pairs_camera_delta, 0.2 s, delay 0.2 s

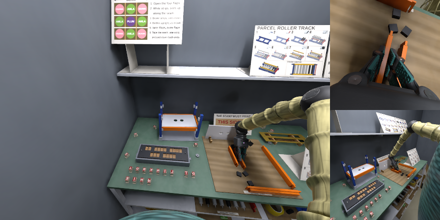R 562 354 820, -4 100 1, -100 -4 5, 13. Base. Camera 806, 0 -81 -58

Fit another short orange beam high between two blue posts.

position x=+0 y=-4 z=-3 grip=-13 | base forward=+0 left=+0 turn_left=+0.0
